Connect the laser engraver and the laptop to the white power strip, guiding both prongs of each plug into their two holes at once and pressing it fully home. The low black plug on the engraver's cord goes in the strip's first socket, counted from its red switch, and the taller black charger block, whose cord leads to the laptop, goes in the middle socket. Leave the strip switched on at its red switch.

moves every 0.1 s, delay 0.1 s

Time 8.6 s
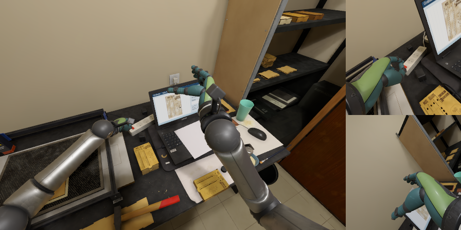C543 R505554351428508569566476571096t515488623i521606624m504606625r487607622l472604602e568626280 L439643369521597515525509404000t532422594i529390621m506460564r490462559l478463554e391608265

L502494490
hold
hold
hold
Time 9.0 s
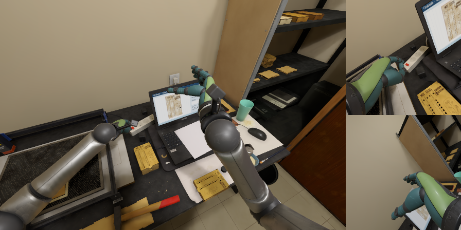C543 R505554351428509569566476571096t515488623i521606624m504606625r487607622l472604602e568626280 L440640364517597517530511405000t532422594i529390622m506460564r490462559l478463554e390609263

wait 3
Lt500502502
Lt499515516i499501501m499502512
Lt494544530i497502502m499490539r500500502l501500501
Lt489570528i496505503m500459556r500498505l501500502
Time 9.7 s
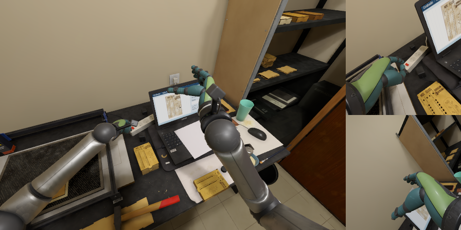C543 R505554351428509569566476571096t515488623i521606624m504606625r487607622l472604602e568626280 L440640364517597516530511405000t532431604i528390622m505462572r490462559l478463554e390609263

Lt487566514i496504502m501436545r500499504l501499504
Lt488548499m501445520r500499503
Lt493525495r500500502
Lm501490499
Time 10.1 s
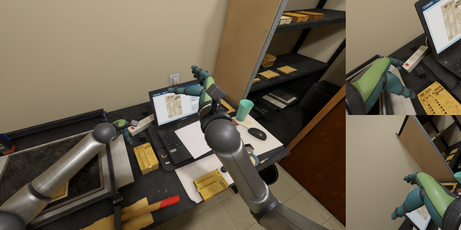C543 R505554351428509569566476571096t515488623i521606624m504606625r487607622l472604602e568626280 L440640364517597516530511405093t517505625i524394624m506399626r490461564l479462558e390609263

Lr500499501l500499501
Lr500499501
Lt499496501i500501500m500501499r500499501
L500500494500502500500t499488502i500507501m500506500
L500499486501505501500t500483501i500511501m500512500
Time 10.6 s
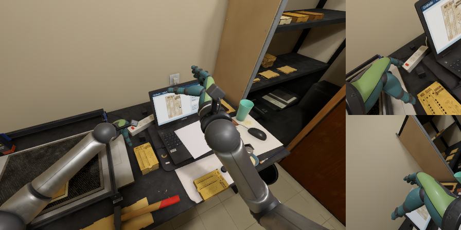C543 R505554351428509569566476571096t515488623i521606624m504606625r487607622l472604602e568626280 L440640364517597516530511405096t515511623i523395625m507394625r490460565l478461559e390609263

L500499477501508502500i500514500m500513500
L500499470502511503500t500490500i500512500m500512500
L500499464502514503500t500489500i500511500m500512500
L501498460502516504500i500512500m500512500
